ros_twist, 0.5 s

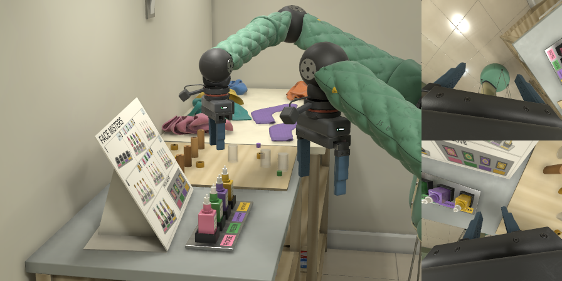R 682 -9 153, 0 0 -100, 50 -87 0, 42. L 395 517 236, 0 0 -100, 57 -82 0, 110. Camera 371 1767 642, 18 -95 -26, -98 -18 -1

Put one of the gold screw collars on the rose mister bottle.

right_twist: {linear: {x: 0.068, y: -0.173, z: -0.030}, angular: {x: 0.00, y: 0.01, z: 1.28}}
right_gripper: {position: 0.042}
left_twist: {linear: {x: 0.000, y: 0.001, z: 0.000}, angular: {x: 0.00, y: 0.00, z: 0.00}}
left_gripper: {position: 0.110}
